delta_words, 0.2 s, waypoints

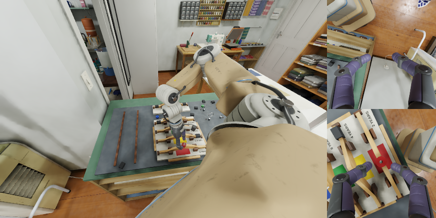R 105 536 308, 29 95 -11, -36 1 -93, 36, tips 0 -27 146, 0 26 146. L -434 422 -31, 0 100 -1, -91 0 -42, 41, tips 0 29 146, 0 -29 146. Base. Head -48 43. Camera 650, 0 68 73, 100 0 0

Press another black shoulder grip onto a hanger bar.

R left 42 up 19 near 7 tipnear 2 ccw 9 tipleft 3 open 1t500500500i500500500 L right 0 tipaway 0i500499500 B500500500
